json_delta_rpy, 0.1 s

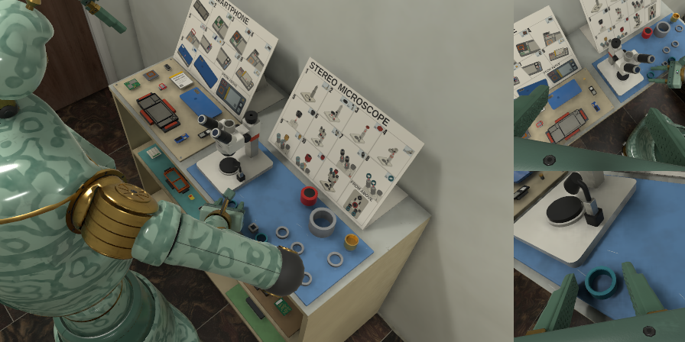R 406 -154 29, 74 35 -57, 43 -90 0, 51. L 453 175 496, 40 -46 -80, -85 -50 -14, 110. Base. Camera -123 -657 1139, 48 37 -80, 61 -79 0

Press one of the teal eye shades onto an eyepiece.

{"right": {"position": {"x": 0.5, "y": 0.2, "z": -0.6}}}
